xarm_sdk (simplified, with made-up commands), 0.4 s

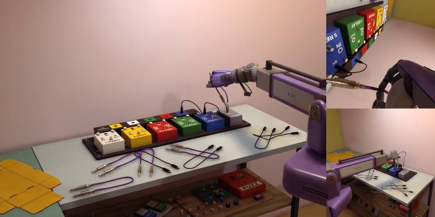R 740 -330 205, 75 -50 -43, 56 83 2, 0, tips 18 38 104, 20 52 103, 7 33 70, -8 29 64, -17 31 56. Base. Camera -338 1301 797, 61 -72 -34, -77 -64 -2
arm.set_servo_cartesian([739.6, -330.1, 205.0, 177.5, 64.8, 143.6])
arm.set_gripper_position(0)
arm.move_thumb(17.6, 37.6, 104.2)
arm.move_index(19.9, 51.9, 102.6)
arm.move_middle(6.7, 32.8, 70.1)
arm.move_ring(-7.6, 28.5, 63.9)
arm.move_little(-17.2, 30.9, 56.4)
base.move(0.0, 0.0, 0.0)

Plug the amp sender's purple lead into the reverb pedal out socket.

arm.set_servo_cartesian([761.5, -324.8, 190.3, 166.7, 67.6, 133.7])
arm.move_thumb(20.0, 53.9, 92.5)
arm.move_index(23.8, 35.3, 88.8)
arm.move_middle(6.7, 32.7, 70.5)
arm.move_ring(-7.7, 28.6, 62.8)
arm.move_little(-16.7, 31.0, 56.9)
base.move(0.2, 0.0, 0.0)
